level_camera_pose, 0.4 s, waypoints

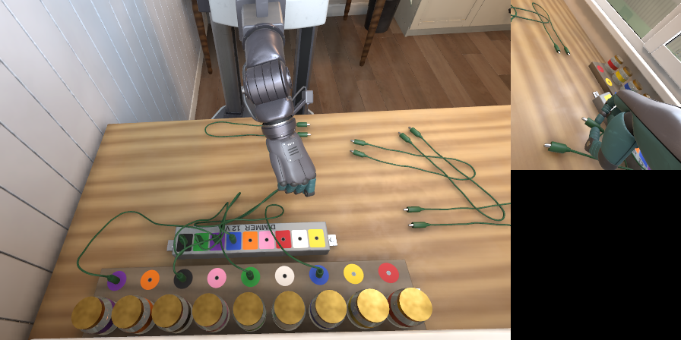R 59 536 314, -6 100 -2, 47 1 -88, 0, tips 18 37 104, 19 58 105, 7 33 70, -8 28 63, -17 31 56. Base. Camera 582, -4 83 56, 100 5 0
R515634328494600498547501412000t500500500i500500500m500500500r500500500l500500500 B500500500

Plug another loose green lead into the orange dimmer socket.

R505629318467593484546500411000t502515490i503485489r500500499l501500501
